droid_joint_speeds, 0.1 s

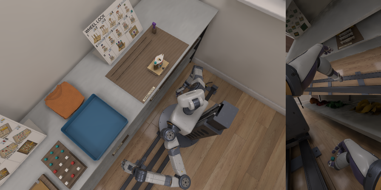R joints 31 55 -124 61 28 53 59, 178 -330 29, -41 54 -73, 80 60 0, 18, tips 15 24 124, 16 69 125, 6 44 74, -10 40 66, -21 39 60. L joints 106 147 -81 126 95 -75 -9, 179 568 518, 0 0 -100, -97 -23 0, 96, tips 15 12 123, 21 -106 124, 4 -106 125, -13 -107 122, -28 -104 102. Torso joints 166. Base. Camera 126 401 1880, 22 -25 -94, -81 -59 -3

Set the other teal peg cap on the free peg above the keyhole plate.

[-0.06, -0.07, 0.03, -0.07, 0.07, -0.06, 0.01, 0.82, 0.000, 0.000, 0.000, 0.000, 0.000, 0.000, 0.000, 0.000, 0.000, 0.000, 0.000, 0.000, 0.000, 0.000, 0.000, 0.00, 0.00, 0.00, 0.00, 0.00, 0.00, 0.00, 0.00, 0.000, 0.000, 0.000, 0.000, 0.000, 0.000, 0.000, 0.000, 0.000, 0.000, 0.000, 0.000, 0.000, 0.000, 0.000, 0.000, 0.000, 0.000, 0.00]
